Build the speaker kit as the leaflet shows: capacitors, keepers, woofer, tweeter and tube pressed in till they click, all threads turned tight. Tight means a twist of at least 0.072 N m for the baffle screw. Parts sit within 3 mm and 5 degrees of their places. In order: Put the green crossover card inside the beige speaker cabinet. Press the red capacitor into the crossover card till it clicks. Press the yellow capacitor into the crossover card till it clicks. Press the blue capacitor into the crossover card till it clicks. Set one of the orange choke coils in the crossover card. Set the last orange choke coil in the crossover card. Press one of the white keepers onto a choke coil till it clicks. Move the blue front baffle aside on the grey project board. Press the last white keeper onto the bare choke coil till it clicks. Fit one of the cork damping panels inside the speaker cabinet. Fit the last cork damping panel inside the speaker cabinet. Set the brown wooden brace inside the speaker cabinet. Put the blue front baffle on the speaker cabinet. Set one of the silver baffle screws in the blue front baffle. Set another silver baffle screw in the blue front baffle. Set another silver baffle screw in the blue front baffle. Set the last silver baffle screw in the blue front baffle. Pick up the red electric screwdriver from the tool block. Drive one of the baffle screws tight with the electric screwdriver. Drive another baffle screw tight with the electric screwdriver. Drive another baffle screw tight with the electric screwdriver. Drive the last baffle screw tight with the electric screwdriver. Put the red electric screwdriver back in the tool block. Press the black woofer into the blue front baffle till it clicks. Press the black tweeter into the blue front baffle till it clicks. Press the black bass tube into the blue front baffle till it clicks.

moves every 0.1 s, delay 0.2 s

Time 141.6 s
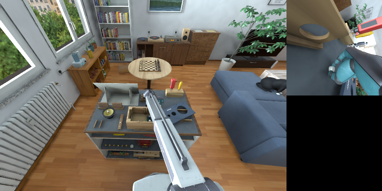C543 R543706435531589467573500568000t515533622i516562622m507533575r492530568l483531560e515654406

R491456475
R488462466t501508498i501492498m500500498r500500497l501500500
R485471458t501510497i501491498m500500497r500500496l501500499
R483479453t501511497i501490498m500500496l501500498
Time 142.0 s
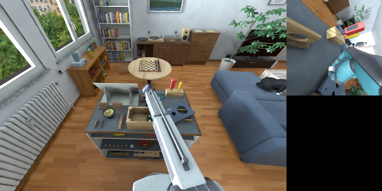C543 R541687428531589467573500568000t515532622i516561622m507533575r492530568l483531560e513638399

R482485451t501512496i502488497r500500496
R482490450t501513495i502487496
R482495451499500501500m500500499
R483502453i502488497
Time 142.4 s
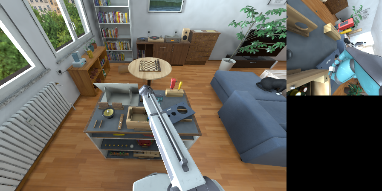C543 R534677409531589468573499569000t515532622i516561622m507533571r492529565l483531557e507629379

R486514461t502513496
R489525470
R493532480
R496534489
